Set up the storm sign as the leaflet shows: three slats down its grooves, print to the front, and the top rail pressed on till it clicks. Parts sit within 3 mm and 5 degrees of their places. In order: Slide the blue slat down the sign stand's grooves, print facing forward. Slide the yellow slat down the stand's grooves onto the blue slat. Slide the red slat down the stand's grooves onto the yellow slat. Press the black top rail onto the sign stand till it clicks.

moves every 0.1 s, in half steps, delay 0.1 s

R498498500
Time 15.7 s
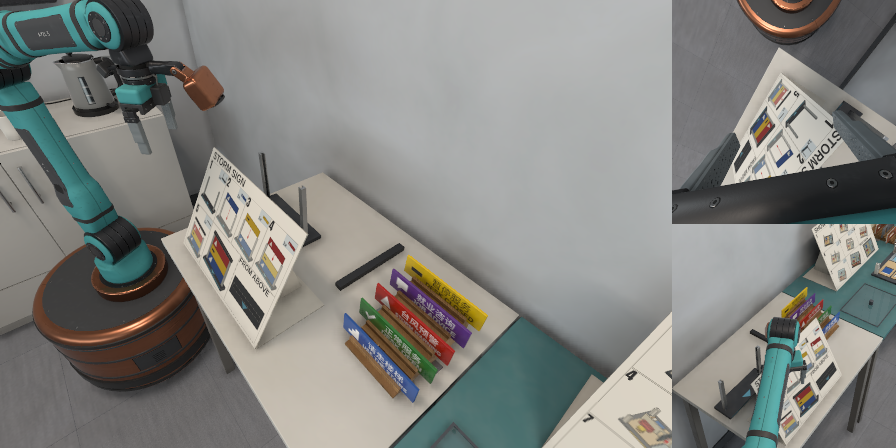C542 R403598426500600500511500599110

B500498501
B500494505
B501488510
B502481515
B503475520
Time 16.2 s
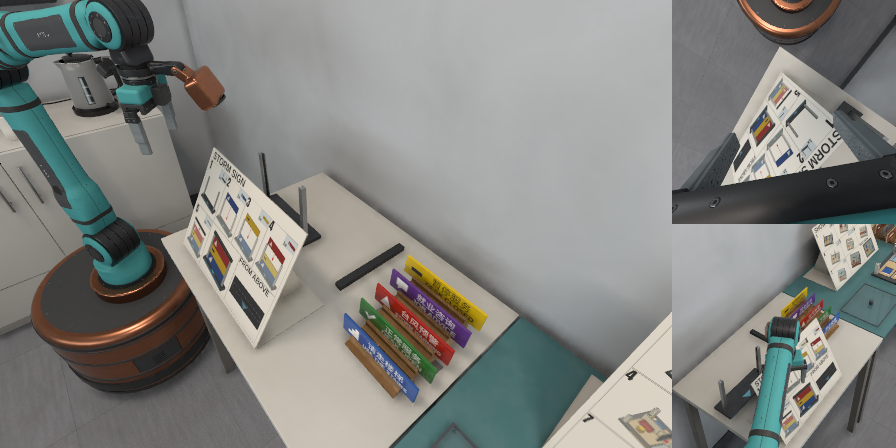C542 R404598425500600500509500600110

B503469525
B504463530
B504457534
B505451538
B506446542
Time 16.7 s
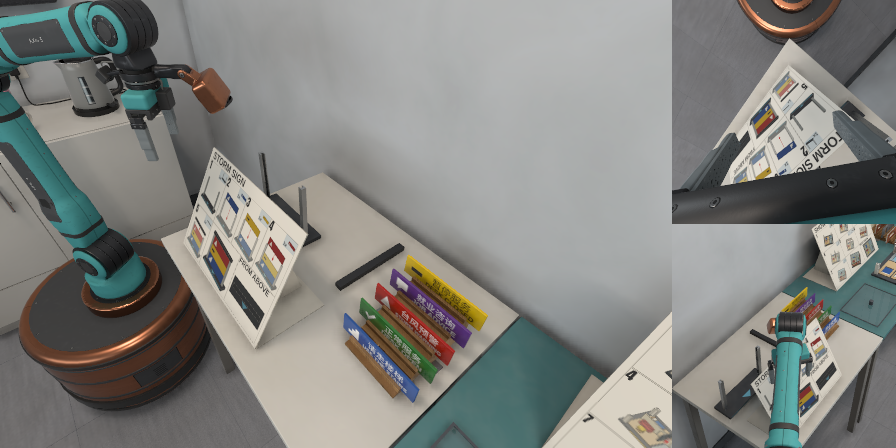C542 R408598418500600500499500600110

B507442547
B508438550
B508434553
B509430555
B509428558
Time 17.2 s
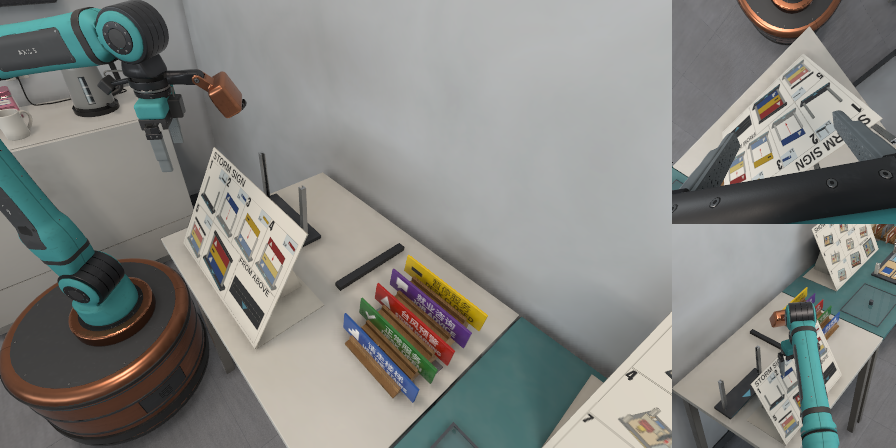C542 R418598408500600500482500598110

B510426559
B510424561
B510422562
B510421563
B511421563
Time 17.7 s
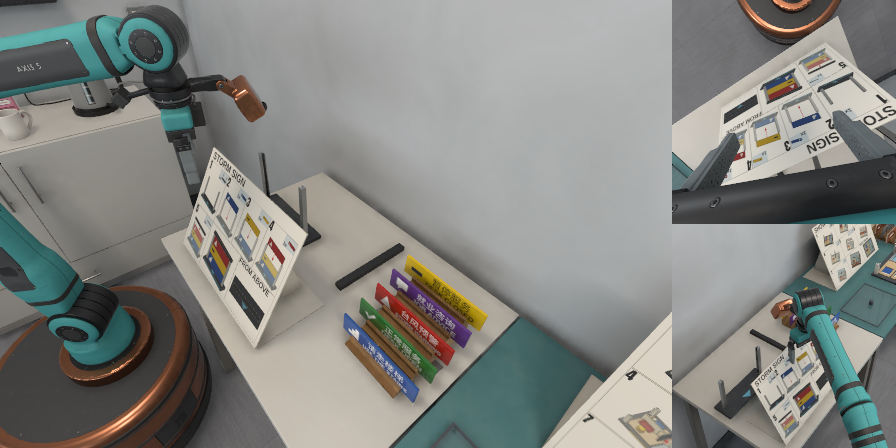C542 R431598398500600500462500592110

B511421563
B510422562
B510424561
B510426560
B509428558
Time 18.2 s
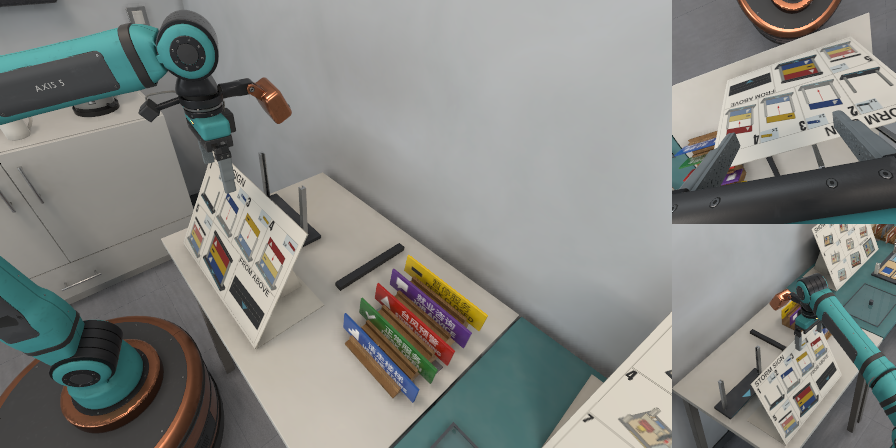C542 R447598390500600500443500582110

B508431555
B508435552
B508438549
B507442546
B506447542
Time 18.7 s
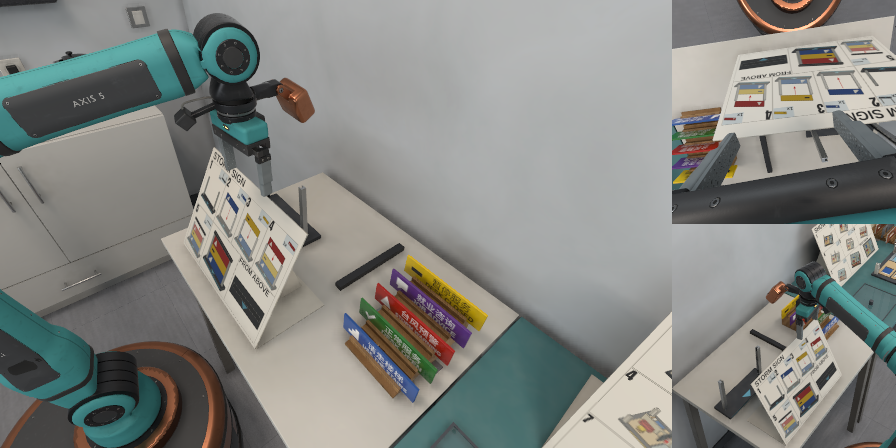C542 R461598387500600500429500570110

B505453538
B505458534
B504463530
B503469525
B502475520
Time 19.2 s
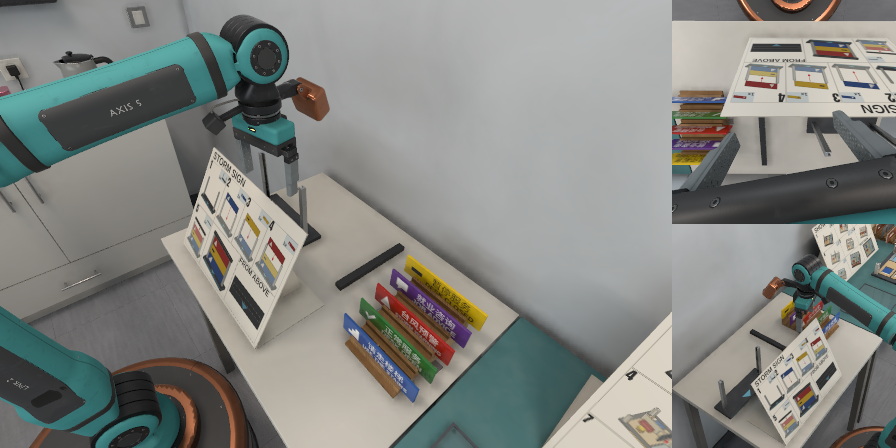C542 R471598386500600500420500561110

B502482514
B501488509
hold
hold
hold
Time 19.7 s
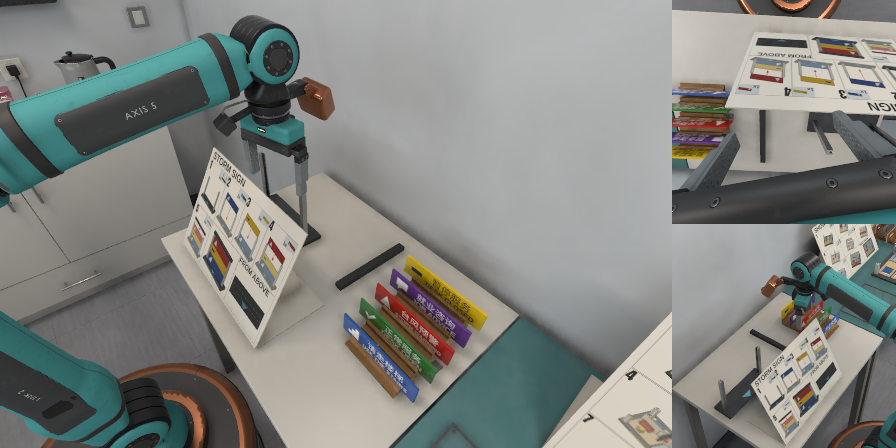C542 R474598386500600500418500558110

R497498500
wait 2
E500507
E500528
E501555
E501572
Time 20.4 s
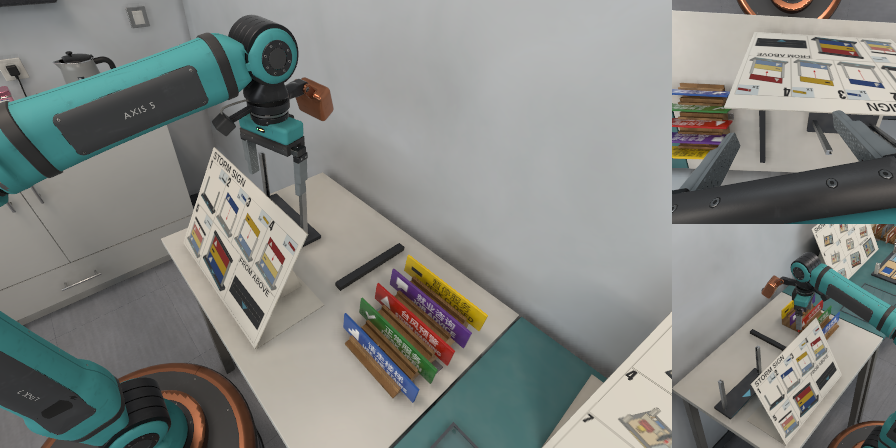C542 R474598386500600500418500558110

E501568
hold
hold
hold
hold
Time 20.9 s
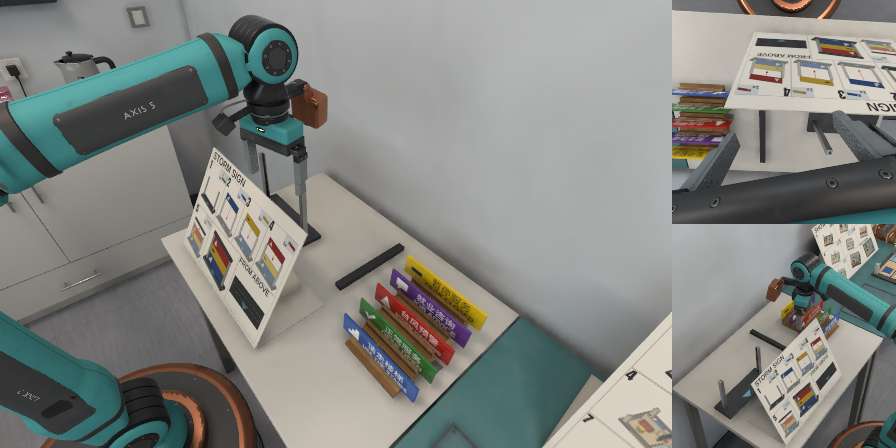C542 R474598386500600500418500558110

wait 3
R507480490497492500460
R522464479496482501460
R551460454493470500460
R580470432492460498460
R599494413490454499468
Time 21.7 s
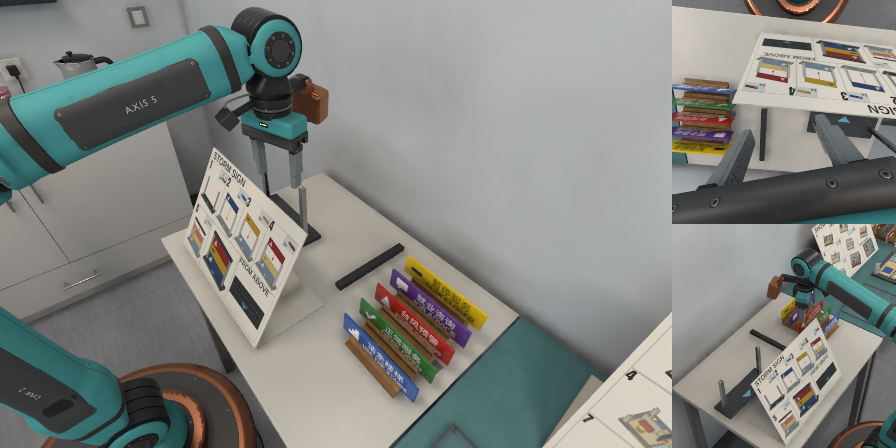C542 R476594384500600498415501552064

R609516402488448499500
R609536398487446500500
R608552396485446499500
R605564398485446498500
R601572398485446497500
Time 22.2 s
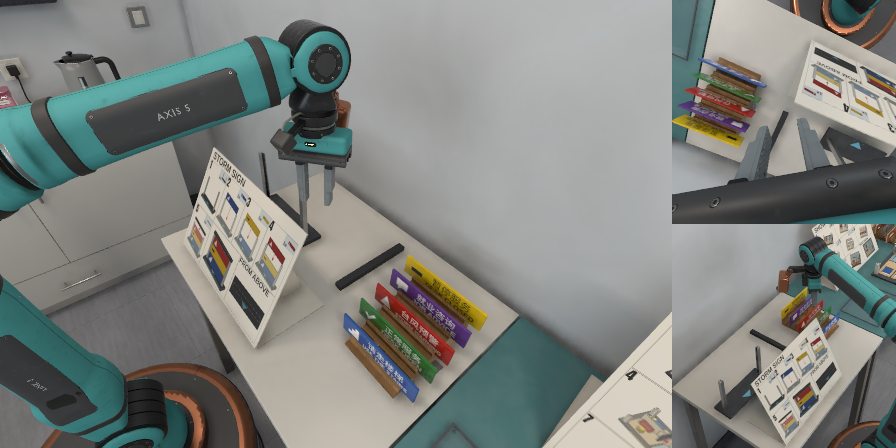C542 R496597368501600492402503522032

R597580401486446498500
R593584403486446497500
R589592403486446498500
R586596405486444497500
R582600408486444498500
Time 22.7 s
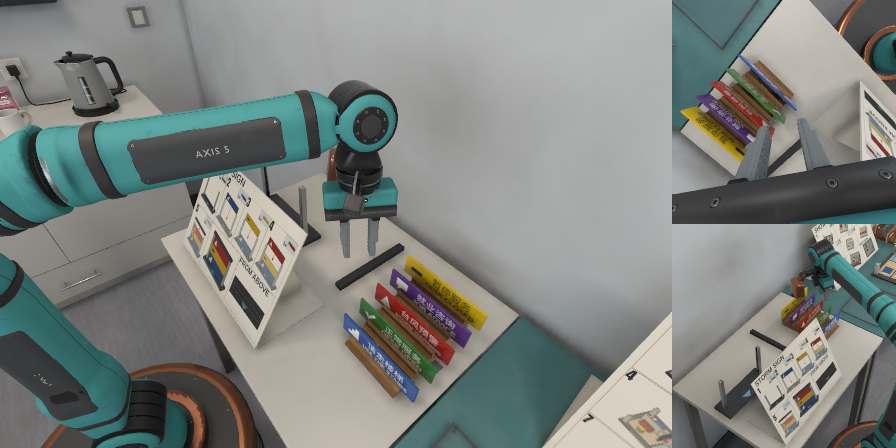C542 R515612349506599485401504487032

R579602411486444498500
R576606414486446498500
R573612415486448497500
R566612419487452499500
R558608426489458499500
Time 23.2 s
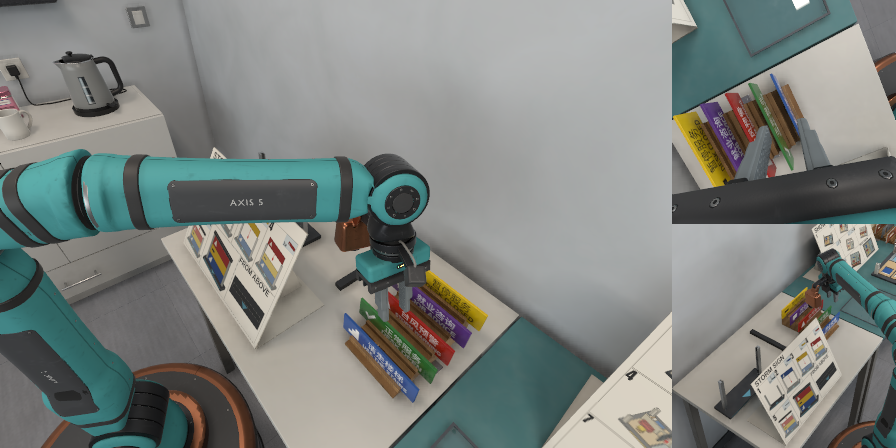C542 R530632333513597480412502453032

R545594441494472499500
R532574454
R517548473
R508526486498498499500
hold
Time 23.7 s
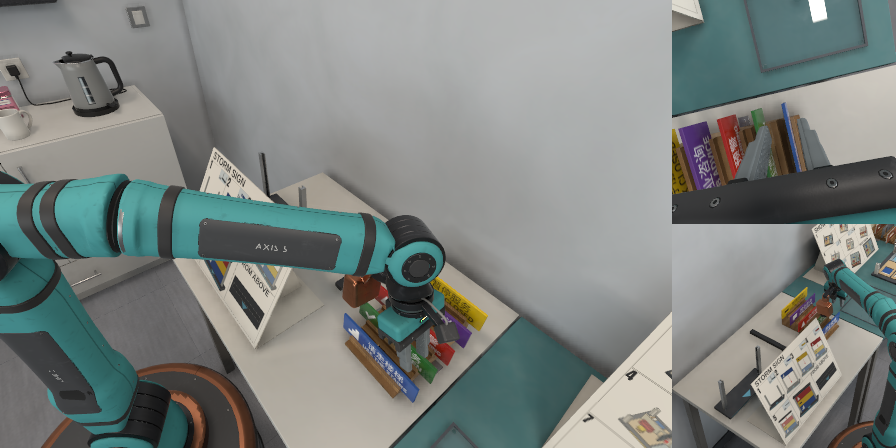C542 R539649322517596479422500438032

hold
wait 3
R496496499
R496494499
hold
hold
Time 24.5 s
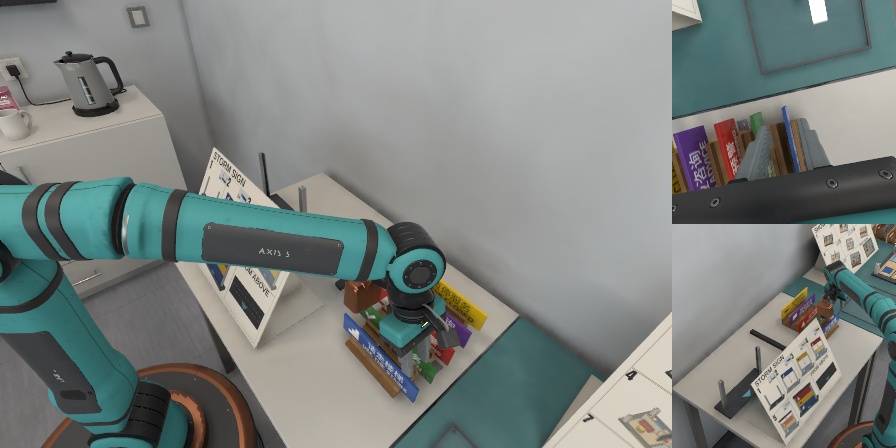C542 R539650321517596478422500437032

hold
hold
R497522500
R497546500
R496572502
R496584502
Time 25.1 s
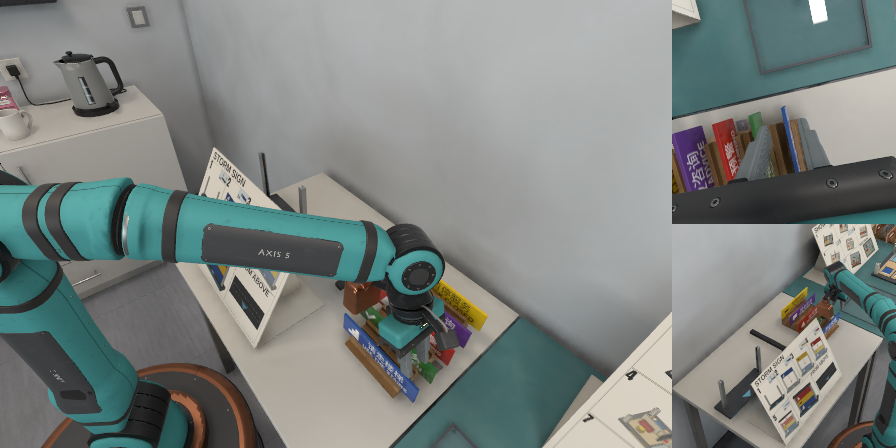C542 R539652321517596478422500437032

R496580502
R497570500
R497550500
R497532500
hold
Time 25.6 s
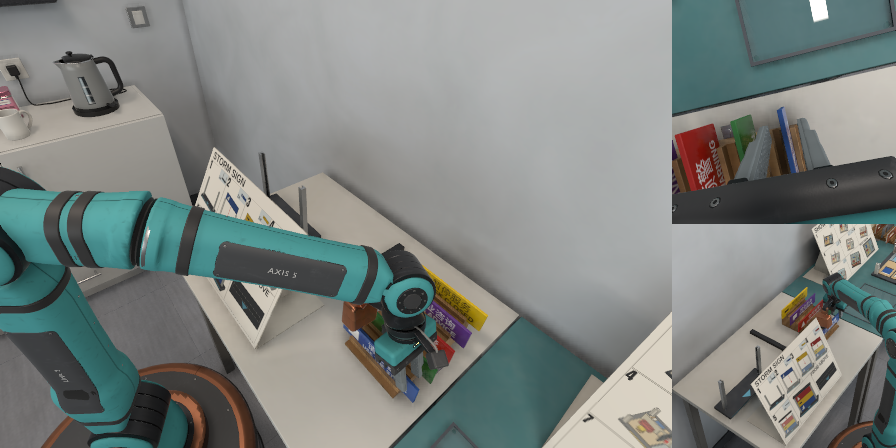C542 R539667321517596478422500437032

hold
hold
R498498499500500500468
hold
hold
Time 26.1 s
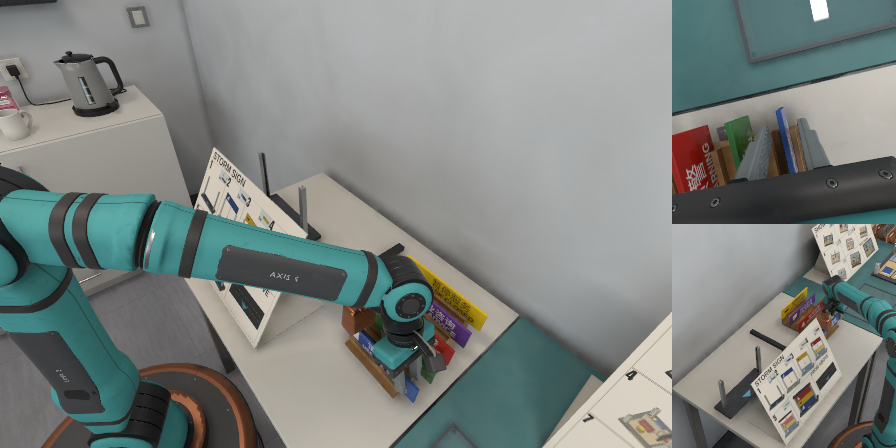C542 R539669322517596478422500437029

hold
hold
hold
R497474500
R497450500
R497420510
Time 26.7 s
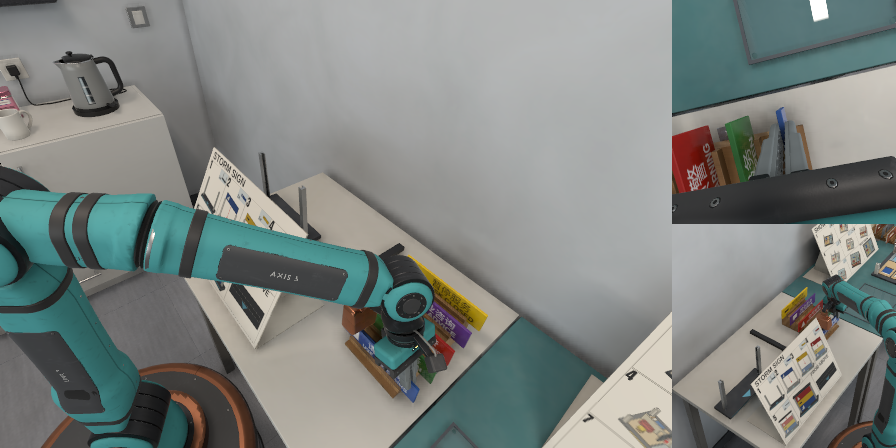C542 R539668321517596478422500437005

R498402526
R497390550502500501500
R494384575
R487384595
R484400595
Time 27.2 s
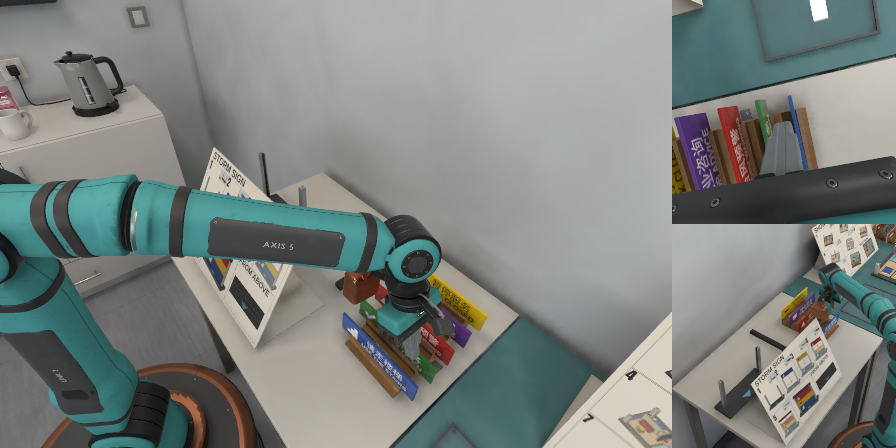C542 R539650329517596479422500437000

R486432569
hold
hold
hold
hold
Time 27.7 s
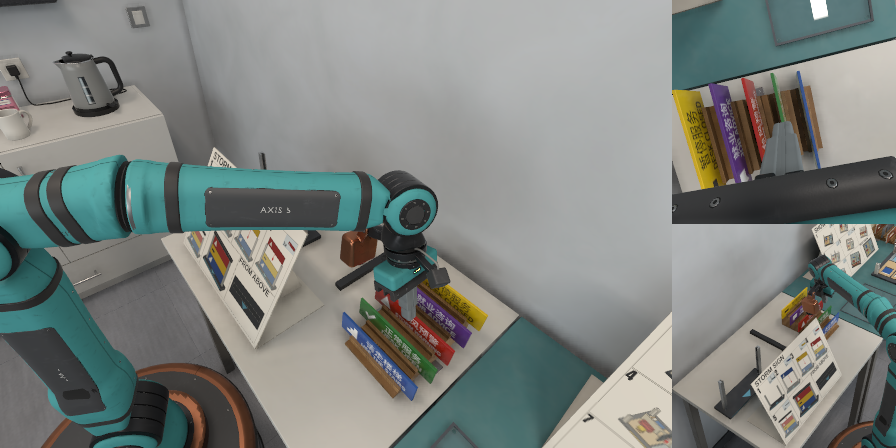C542 R537639339516596479422500437000

R498512483500500500532
R500530463
R502556437
R504574418500498497500
R505584416
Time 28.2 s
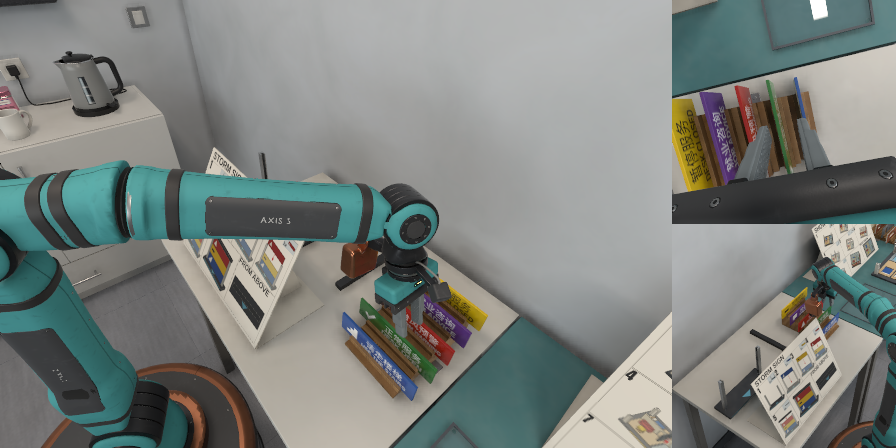C542 R538644334516596479422499437032

R502586427
R501586448
R499584469
R498576486
R498564493
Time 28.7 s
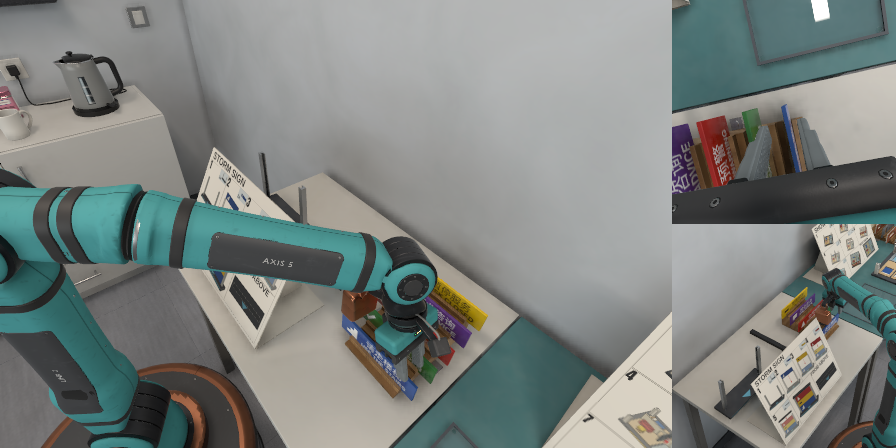C542 R539661323518596479423500437032

R497546498
R497528498
hold
hold
hold
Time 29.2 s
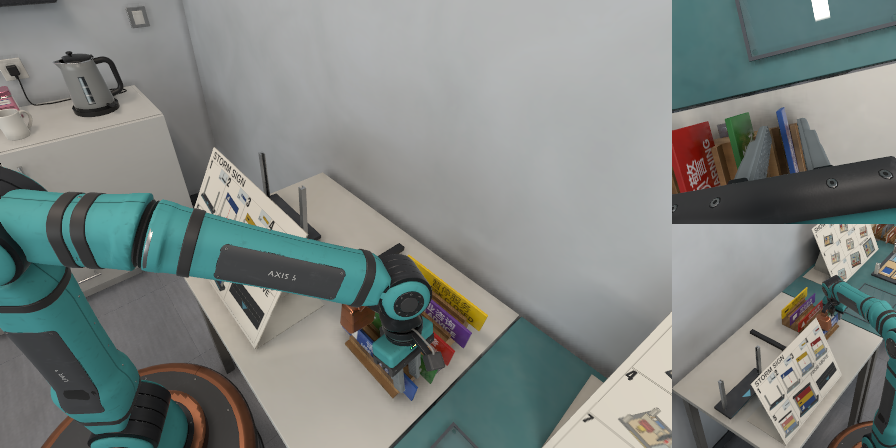C542 R539669322518596479423500437032

R498498499500500500468
hold
hold
hold
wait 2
R497474500
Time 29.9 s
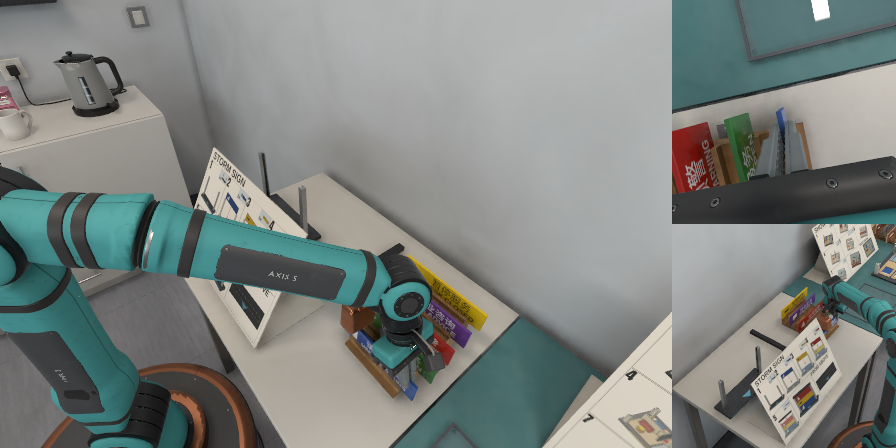C542 R539669322518596479423500437005

R499450502
R498420503
R499404512
R500390533
R499382557
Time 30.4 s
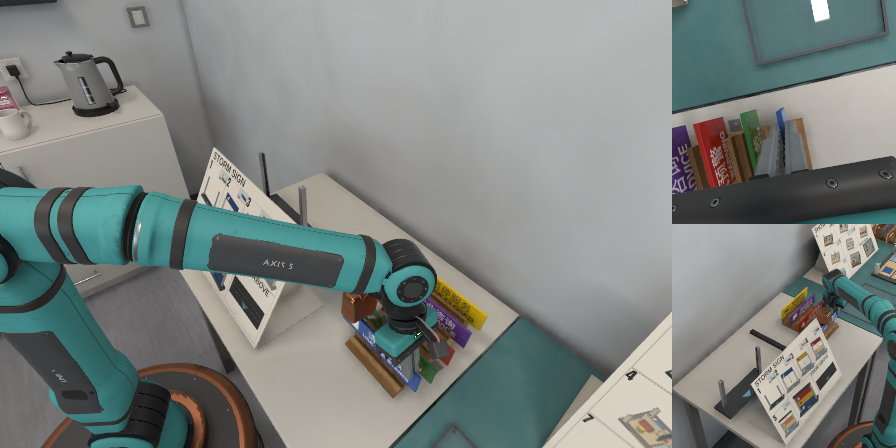C542 R539658323518596479423500437005

R496382585
R489386604
R480394616502500501500
R473402622
R464410628502502501500
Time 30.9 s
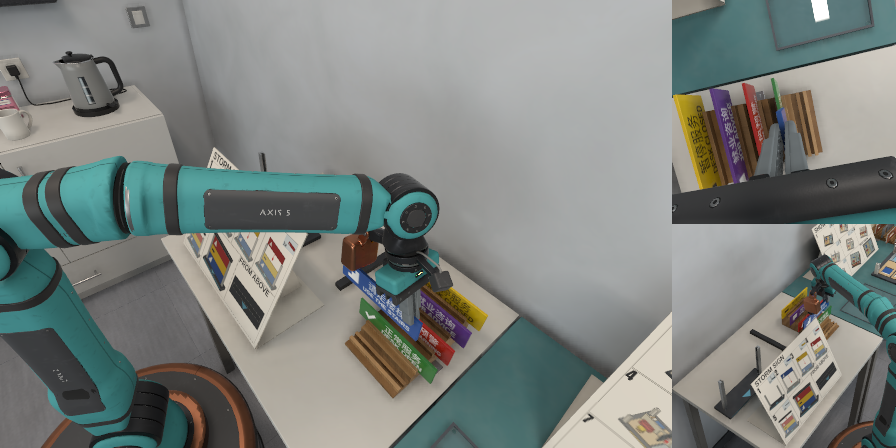C542 R538637340517596479423500437005

R457418633
R449426634
R441434636
R434440636504500501500
R429448636
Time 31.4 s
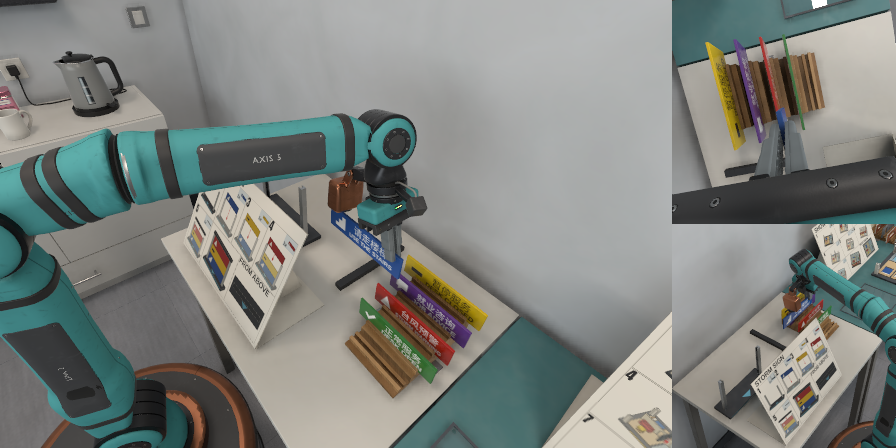C542 R530623364517596478422500437005

R424454636
R420460635502502501500
R414466636
R410472635
R406480632
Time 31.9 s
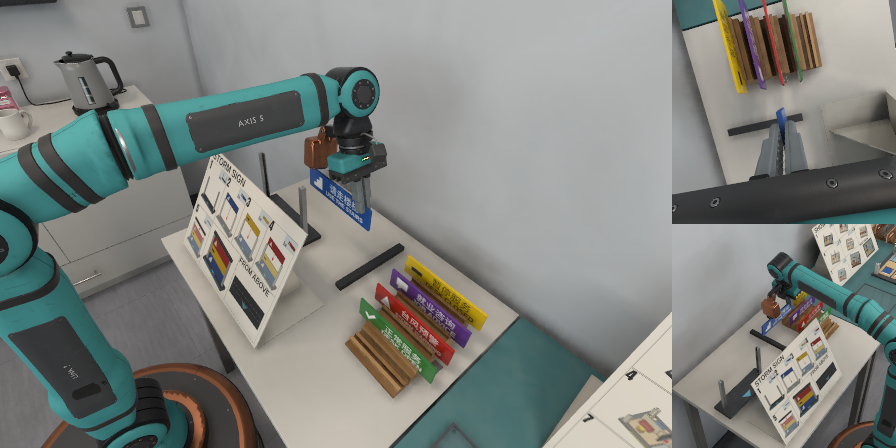C542 R516615390517596479422500438005

R403484630503500502500
R400490627
R397496625
R395502624
R394506618
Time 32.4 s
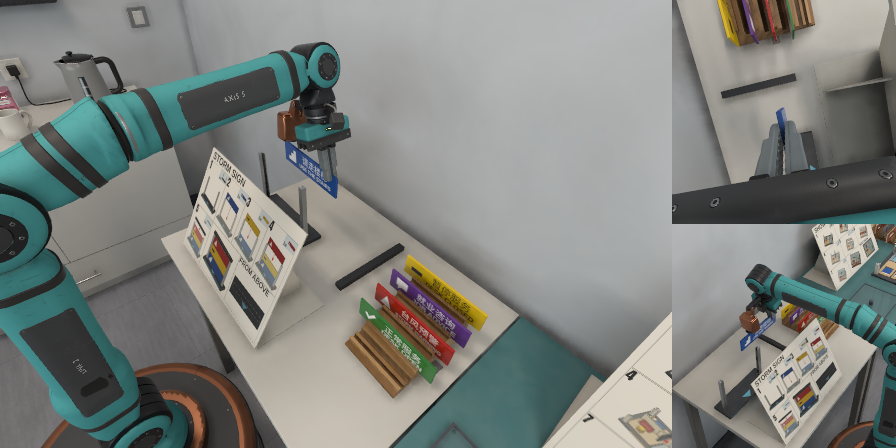C542 R498613414516597480421500438005

R399512607
R410516593503502502500
R426520575
R442522556
R461518536502500501500
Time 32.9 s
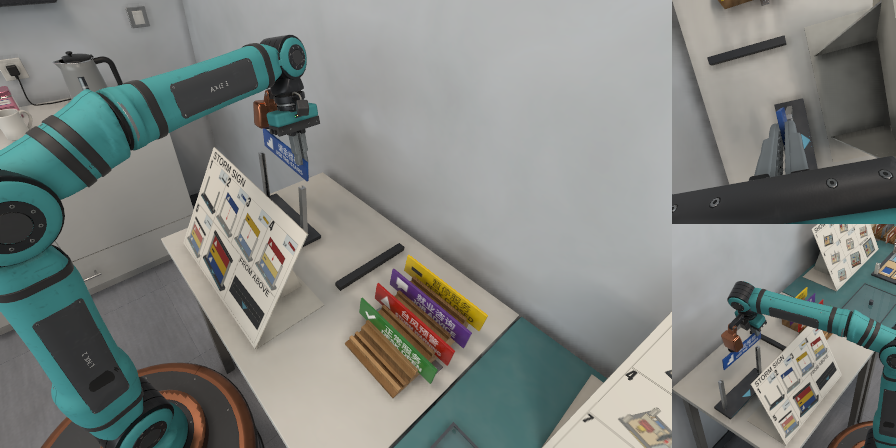C542 R481615432516597481421500439005

hold
hold
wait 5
R500498497
hold
hold
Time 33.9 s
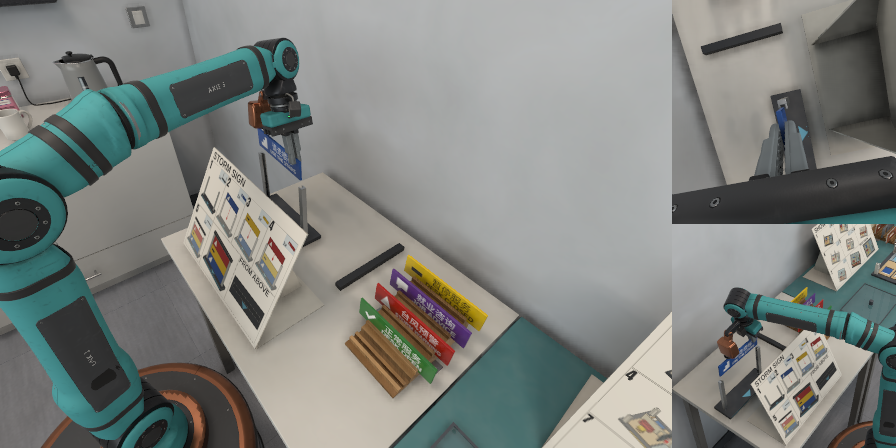C542 R478617436515597481421500439005

R500506497
R501512498
R502516497
R502516497
R500516497
R498514499
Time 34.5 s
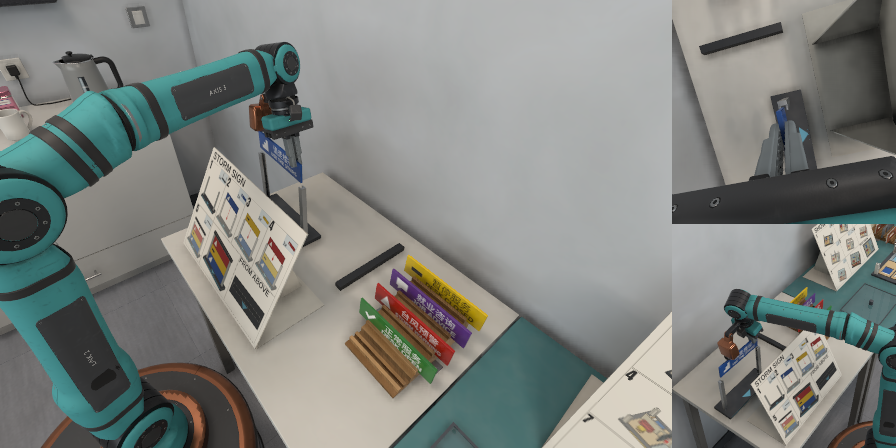C542 R478620436515597481421500439005

R498514499
R498514499
R500512497
R501512496
R501514496
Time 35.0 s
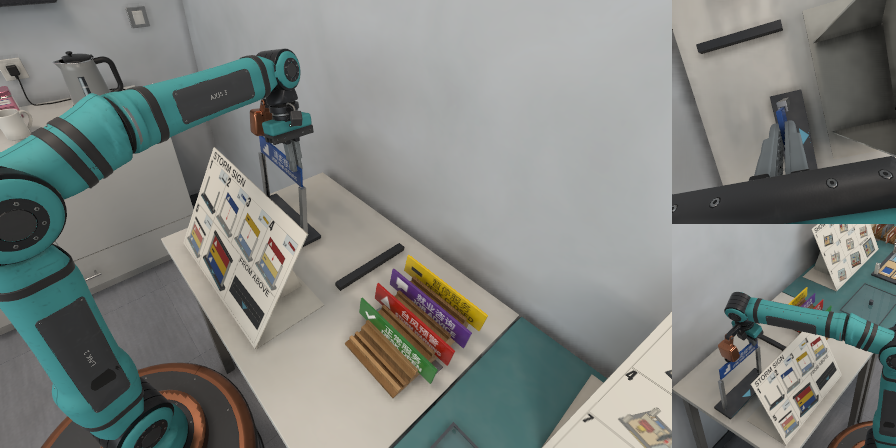C542 R478623436515597481421500439005

R500518497
R498526499497500498500
R497536500494500495500
R497554500
R498574499
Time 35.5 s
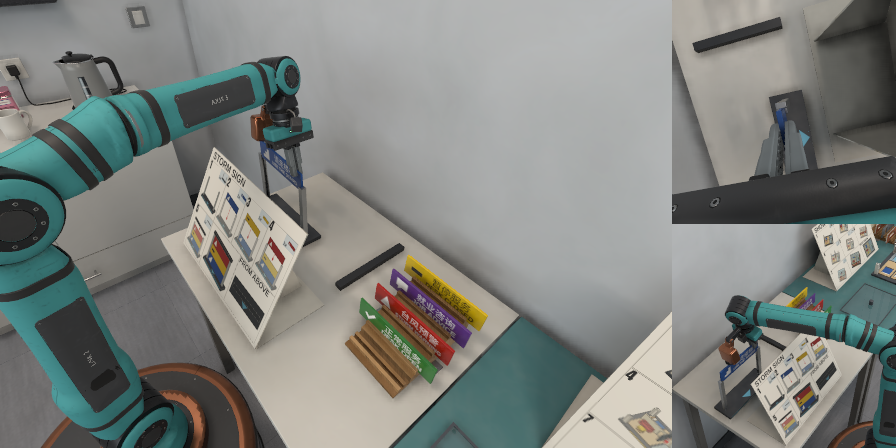C542 R478627436516597480421500439005

R498592499
R498606499
R498614499
R498616499
R498614499
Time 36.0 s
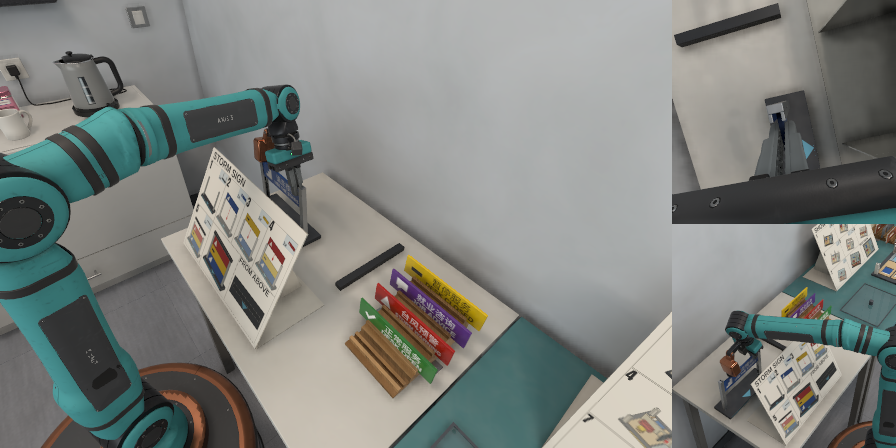C542 R478644436517596478421500439005

R498608499
R498592499
R498572499
R500546497
R500526497500500500527
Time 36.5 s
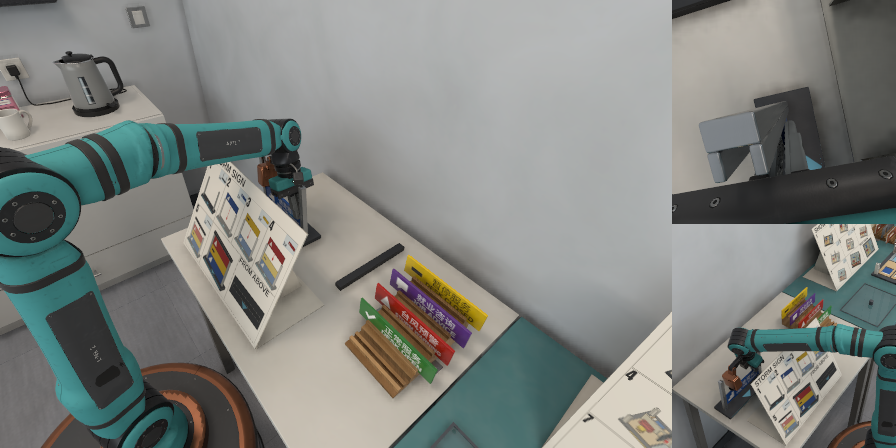C542 R478664436517596478421500439005

hold
R498504499
hold
hold
hold
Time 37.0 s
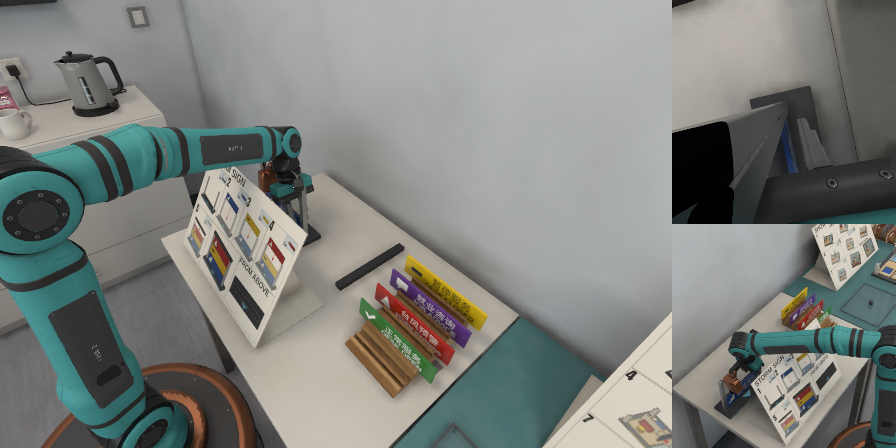C542 R478667436517596478421500439032

R498474499
R498450499
R498424499
R500410497
R500402497
R500398497
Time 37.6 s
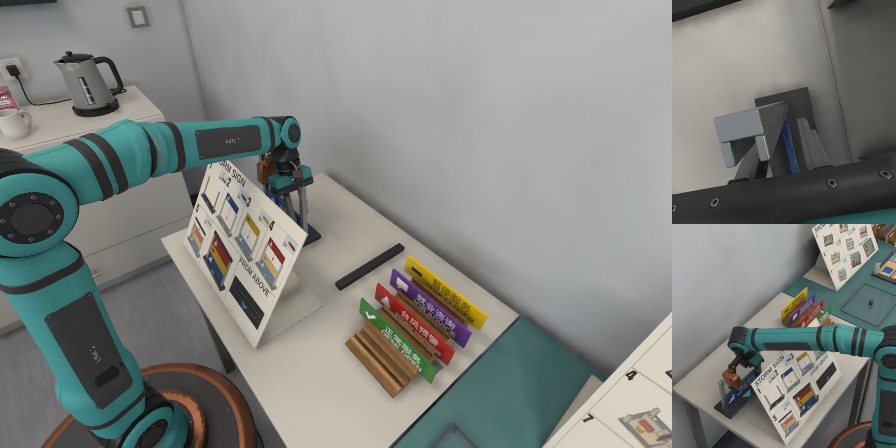C542 R478659436517596478421500439032

R500398497
R501396498
R505390493
R512386487
R536390464
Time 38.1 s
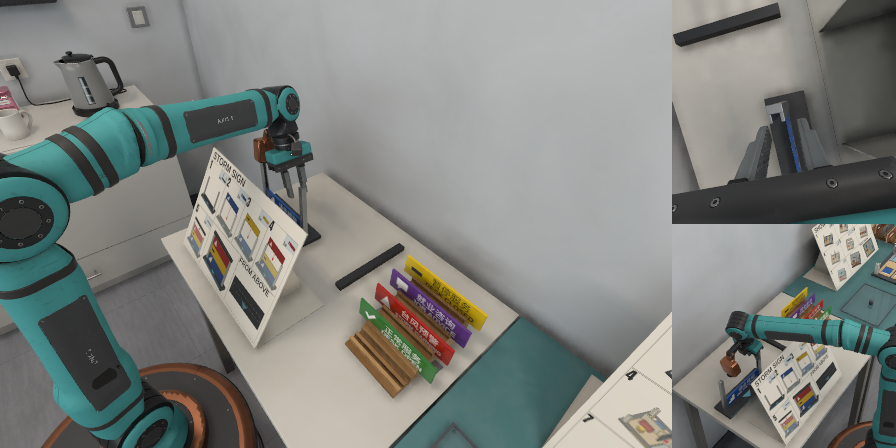C542 R478640436517596478421500438032

R562404441
R587428420500500500500
R604450407
R611470400
R615482398
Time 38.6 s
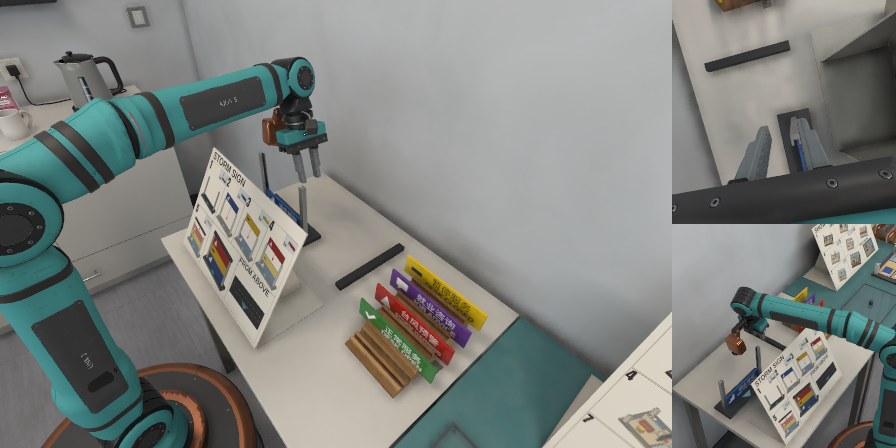C542 R489623426517596479421500438032

R617494397
R618500398498498499500
R619504396
R618506395
R618510396
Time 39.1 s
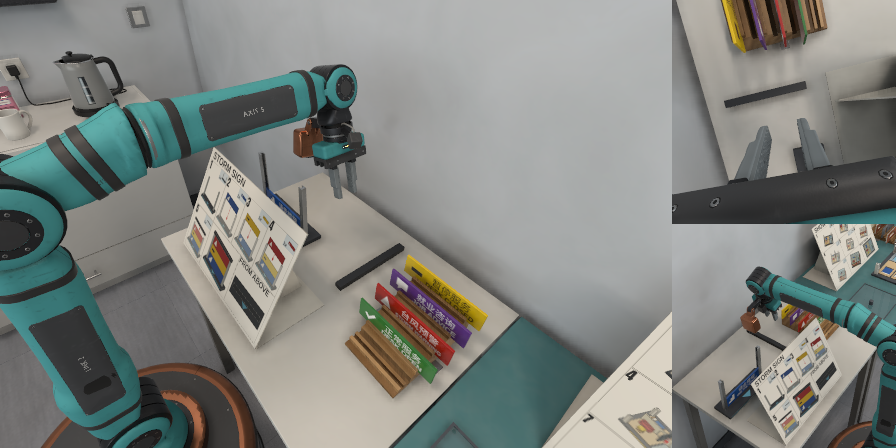C542 R511622407516596479422500438032

R617512397
R617516397
R617518398
R617518398
R617520398
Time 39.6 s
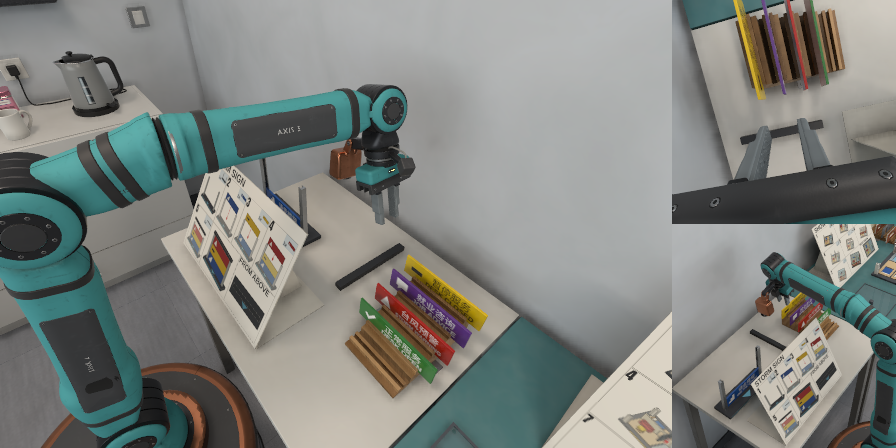C542 R533624388517596479422500438032

R616520399
R615522398
R615522398
R615524398
R611526403
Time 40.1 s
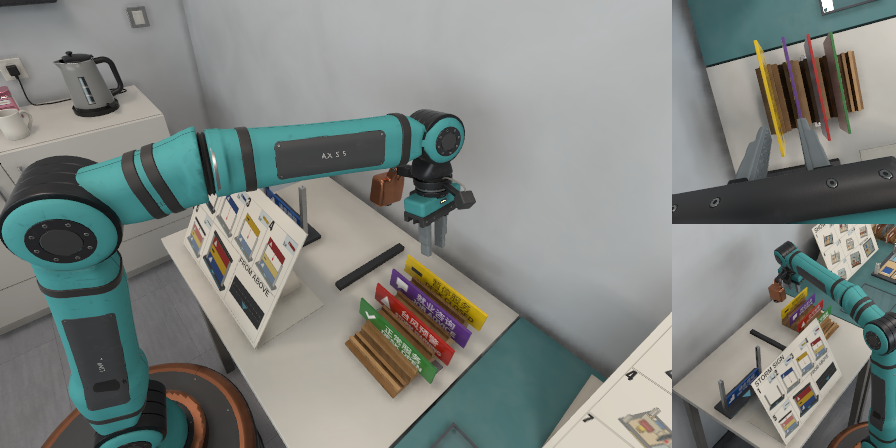C542 R555628370517596479422500438032

R603526410
R587524425
R567520442
R542514464
hold
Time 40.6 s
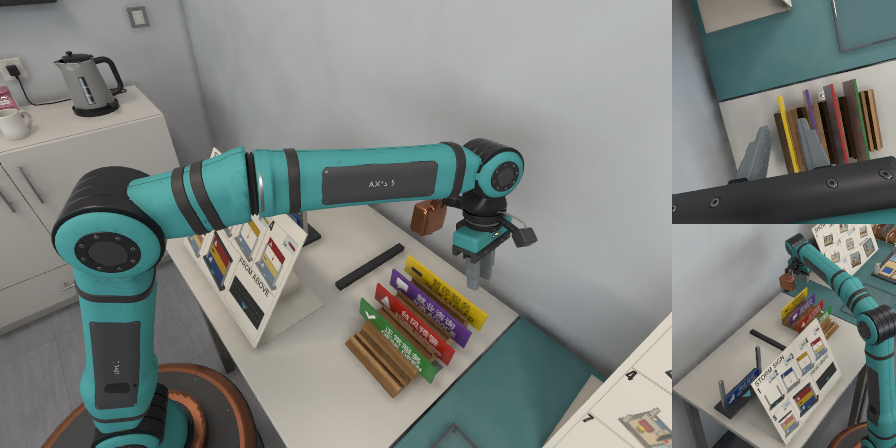C542 R574633354517596479422500438032

hold
hold
R498498499500498500500
hold
hold
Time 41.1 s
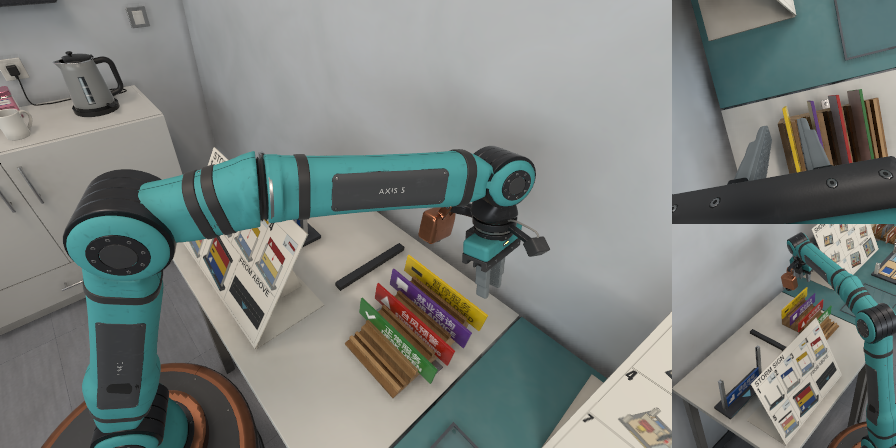C542 R577634351517596478422500438032

hold
R496520502
R496546502
R494570501
R494582501
R494578501
